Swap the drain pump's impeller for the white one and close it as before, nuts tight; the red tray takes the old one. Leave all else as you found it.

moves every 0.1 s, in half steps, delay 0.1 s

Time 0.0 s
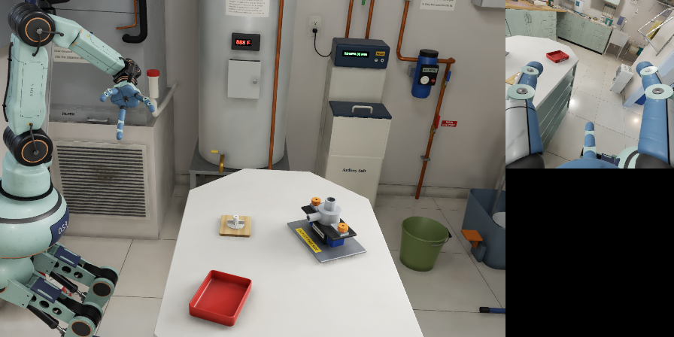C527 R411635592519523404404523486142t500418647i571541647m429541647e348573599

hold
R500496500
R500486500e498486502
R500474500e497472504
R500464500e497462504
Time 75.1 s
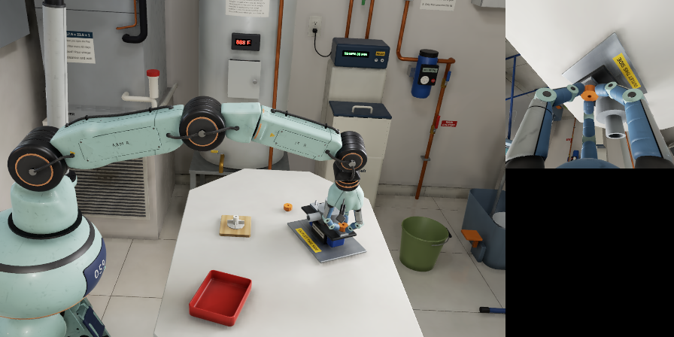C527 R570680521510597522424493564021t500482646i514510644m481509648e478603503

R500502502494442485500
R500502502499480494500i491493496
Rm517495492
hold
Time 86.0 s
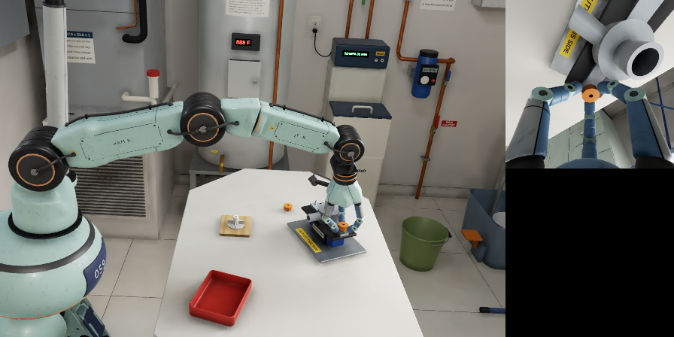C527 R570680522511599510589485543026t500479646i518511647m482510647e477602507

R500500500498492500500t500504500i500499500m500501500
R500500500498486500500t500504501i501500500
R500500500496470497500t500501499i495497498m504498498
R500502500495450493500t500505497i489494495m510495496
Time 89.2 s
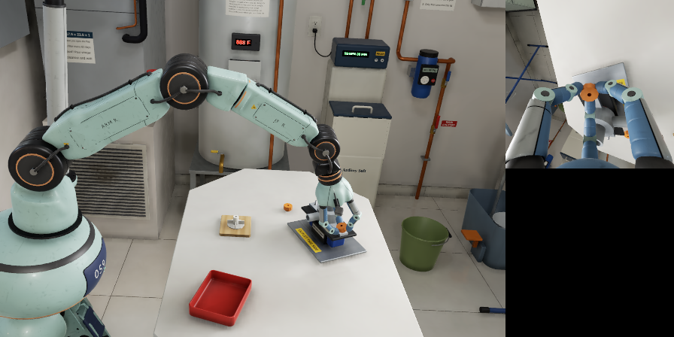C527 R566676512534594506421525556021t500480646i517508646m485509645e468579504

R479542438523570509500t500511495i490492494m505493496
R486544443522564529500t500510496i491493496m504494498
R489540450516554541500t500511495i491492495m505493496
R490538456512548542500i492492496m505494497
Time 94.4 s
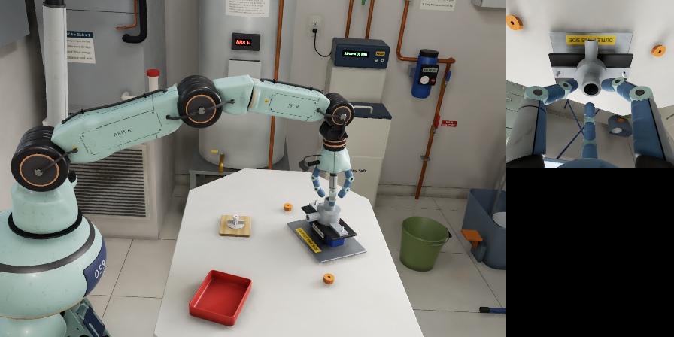C527 R563668538509600502512497599042t500471647i525514646m475514647e473595518

R500522500
R500514500
hold
R500500500
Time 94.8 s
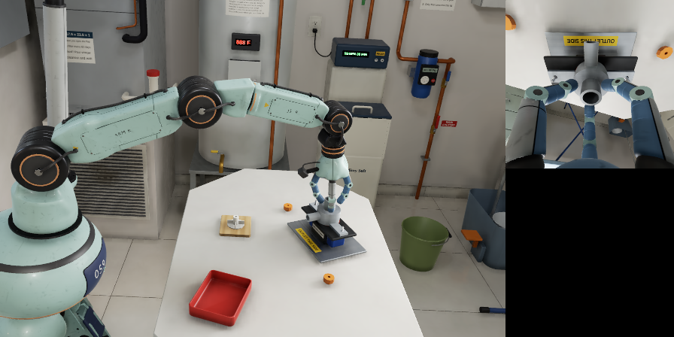C527 R563673538509600502511497599042t500471647i525514646m475514647e473596518

hold
Rt500506500i496498501m505497500
hold
Rt500506500i496498500m505497500
Rt500506500i494497500m505497500
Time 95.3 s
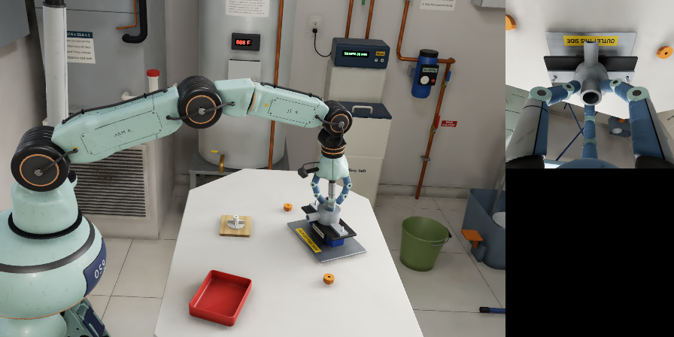C527 R563673538509600502511497599033t500476647i523513647m479512647e473595518

Rt500506500m505497500
Rt500501499i499500499m505497499
Rt500506497i492495496m507496496
Rt500511495i486491493m513493493
Ri485491493
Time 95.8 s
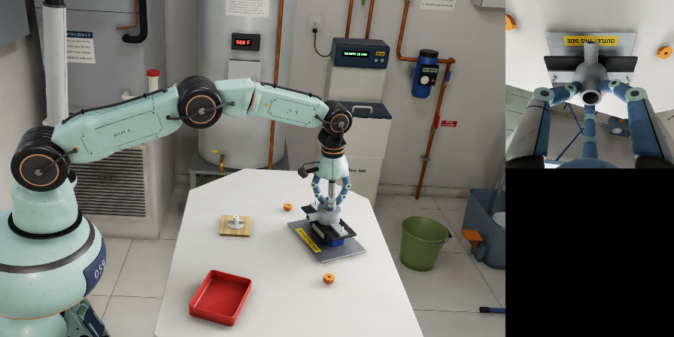C527 R563672538509600502511497599028t500479647i521512647m482510647e473596518

hold
hold
R500492500
R500482500
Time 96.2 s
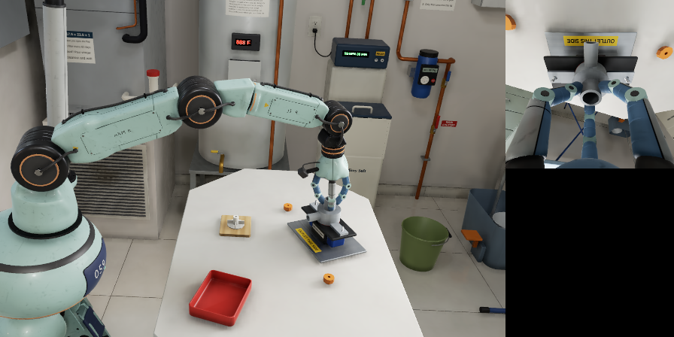C527 R563672538509600502511497599027t500480647i520512647m483510646e473595518

R500472500
R498466500
R496460497t500511495i485491493m513494494
R489458490t500513494i483490491m514493492
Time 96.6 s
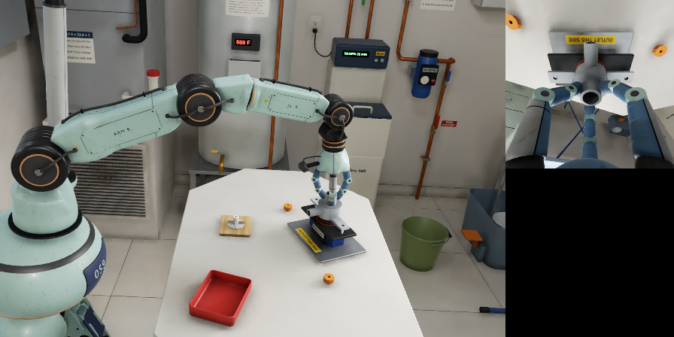C527 R563667538509600502512497599027t500480647i520512647m483510646e473594518

R468474471t500514493i482488490m516492491
R442496451i481488489m517491491
R428512439m516491492
R423524434t500514494i481488490
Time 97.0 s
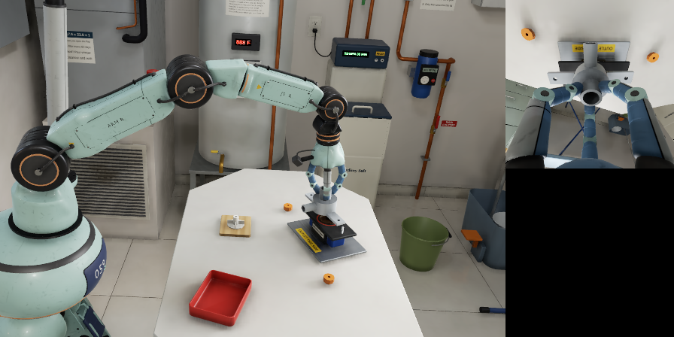C527 R556662532510600502512497599026t500480646i520512647m483510646e467580514

R426540437
R432552442
R439562449
R446566454
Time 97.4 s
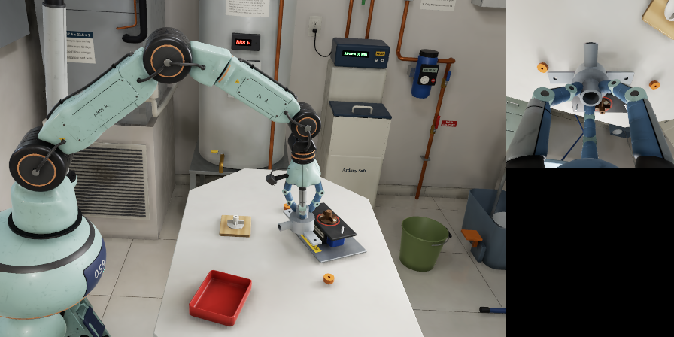C527 R540670519510599502511496599026t500480646i520512647m483509646e457566507

R466566473
R488562488
R498550498
R500536500t500510496i486491493m511495495
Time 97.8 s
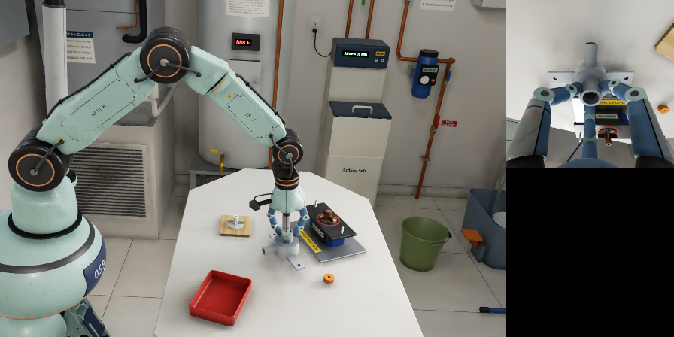C527 R532684512509600503511496599026t500480646i520512647m483509646e458566505

R500518500t500511495i485490492m513494494
Rt500513494i483488491m515493493
Rt500514494i481488490m517492492
hold
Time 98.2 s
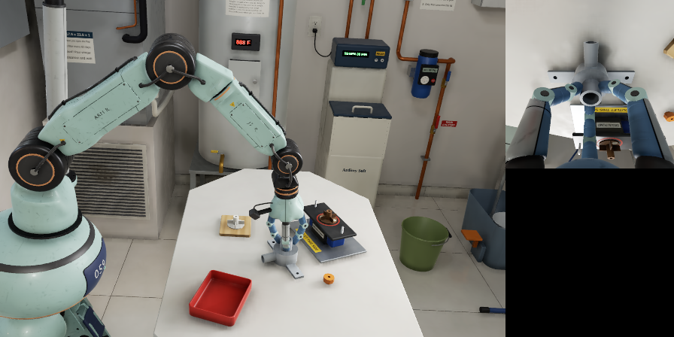C527 R532689512509600502511497599026t500480646i520512647m483510646e460569505

R500502502t500511496i486491493m513494494
Rt500504499i495497498m504498498
Rt500499500i501500500m499501500
Rt500497500i503501500m497502500
Rt500496500i503502500m497502500
hold
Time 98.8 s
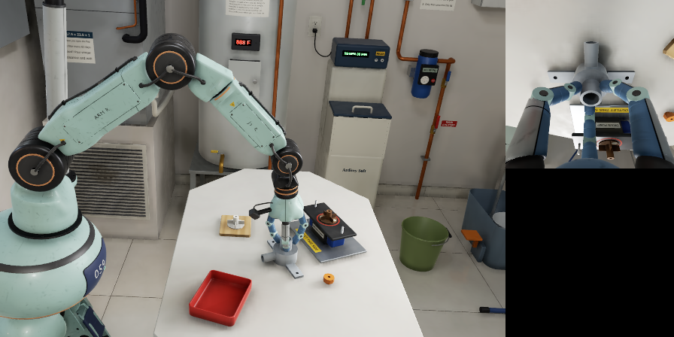C527 R532689513509600502511497599031t500477647i523513647m481511646e460569505

Rt500498500i501500500m497501500
Rt500498500i499499500m498501500
hold
R500498500
R500492500
R500476500
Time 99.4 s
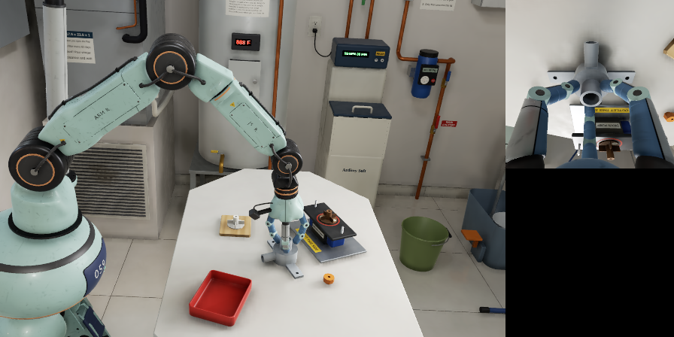C527 R532689513509600502511497599036t500474647i523513647m478513647e460569505

R502460502500500498500
R514456512502500486500
R527460524503500476500
R538462534505500466500
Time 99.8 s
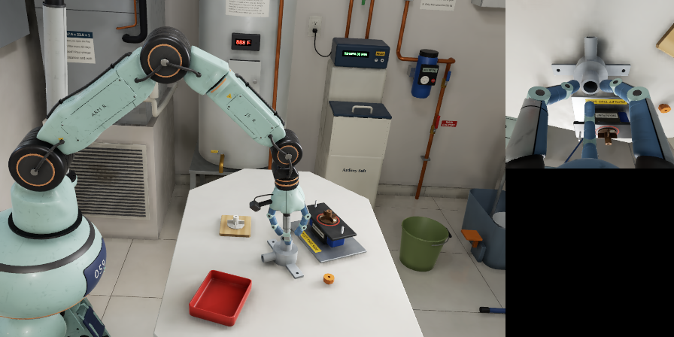C527 R534682514514599503511496599036t500474647i523513647m477513647e457565505

R545468541506500460500
R555470550507500467500
R567470556505502480500
R569478554499500508500
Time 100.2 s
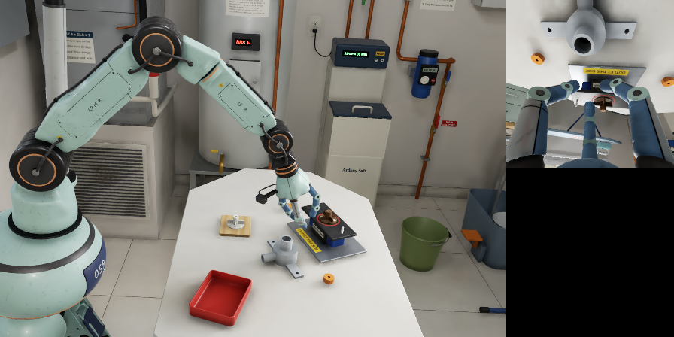C527 R544674523538592507509489599036t500474647i523513647m477513647e453561508

R566486550496500530500
R556492544495500536500
R547492537495500534500
R538492528496500528500
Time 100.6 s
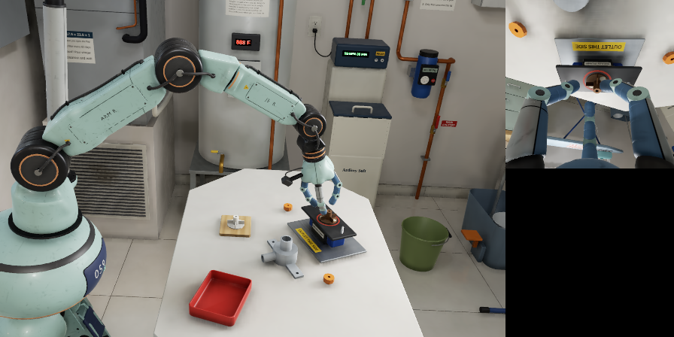C527 R558671533523597504511493599036t500474647i523513647m477513647e464576514

R527494520497498520500
R513496510499498510500
R504498503
R500498500
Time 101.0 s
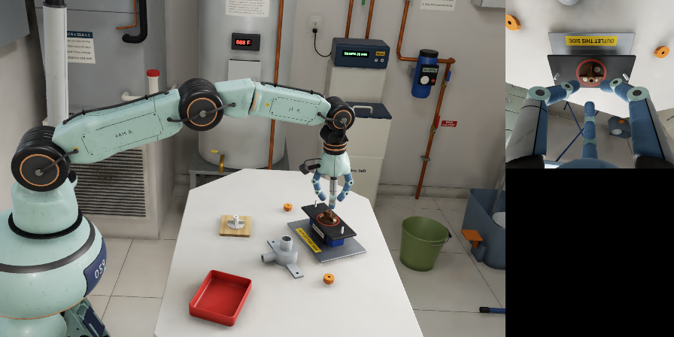C527 R564670538507600502511497599036t500474647i523513647m477513647e474598518

hold
hold
hold
hold
R500512500
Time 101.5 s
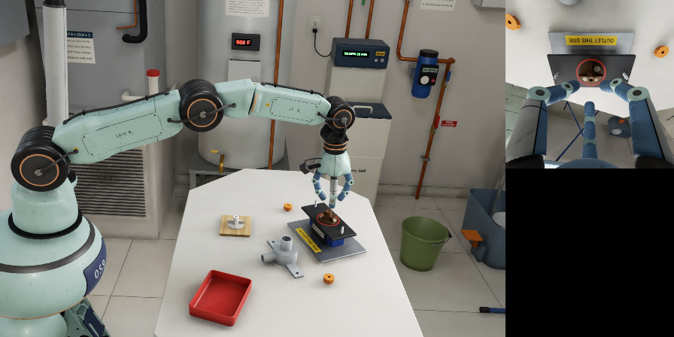C527 R564670538508600502511497599036t500474647i523513647m477513647e474597518

R500526502
R500532502
R500530502
R500524500
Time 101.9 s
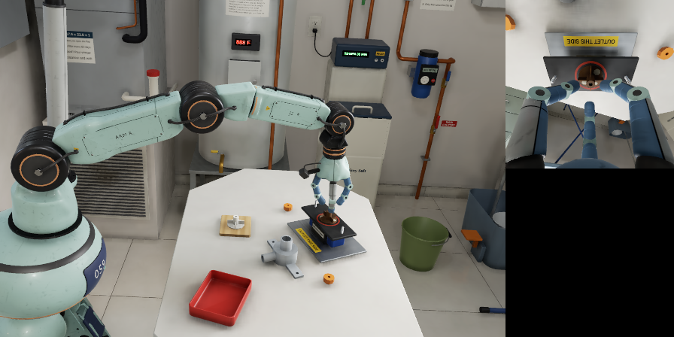C527 R563674538508600502511497599036t500474647i523513647m477513647e474599518

R500520500
R500512500
hold
hold
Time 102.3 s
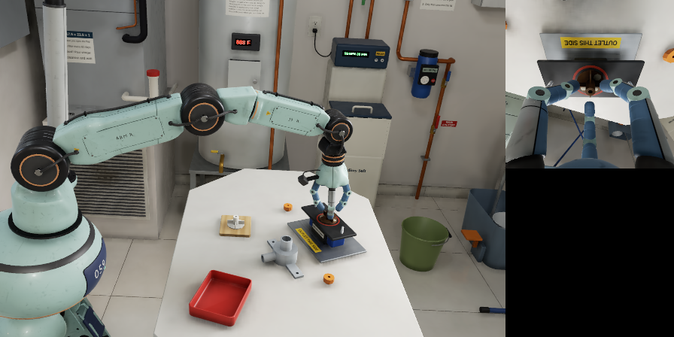C527 R563679538508600502511497599036t500474647i523513647m477513647e475600518

R500502500t500505500i495497500m504498500
R500504500
R500504500t500505500i495497500m504498500
Rt500505500i495497500m504498500
R500502500t500505500i495497500m504498500
